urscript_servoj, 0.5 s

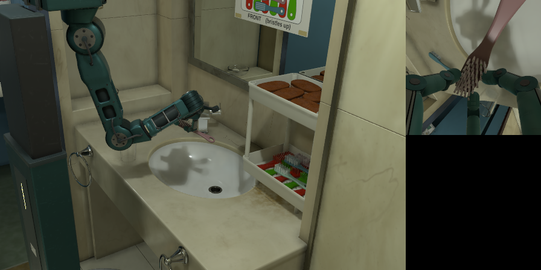R joints 31 8 114 66 -92 152, 440 -4 175, 12 58 -81, -84 -38 -39, 32, tips 0 -28 152, 19 11 150, -20 11 151. Torso joints 724. Base. Camera -467 -1214 855, 58 69 -43, 78 -63 3
servoj([0.5391, 0.1314, 1.9964, 1.1525, -1.6073, 2.6530])
rq_move(200)
set_thumb([0.000, -0.028, 0.152])
set_index([0.019, 0.011, 0.150])
set_middle([-0.020, 0.011, 0.151])
set_torso([0.724])
set_base([0.000, 0.000, 0.0000])

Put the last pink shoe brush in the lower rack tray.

servoj([0.8311, 0.1979, 1.9211, 1.1157, -1.5159, 2.5856])
rq_move(226)
set_thumb([0.000, -0.015, 0.147])
set_index([0.018, 0.005, 0.149])
set_middle([-0.015, 0.001, 0.148])
set_base([0.000, 0.000, 0.0006])
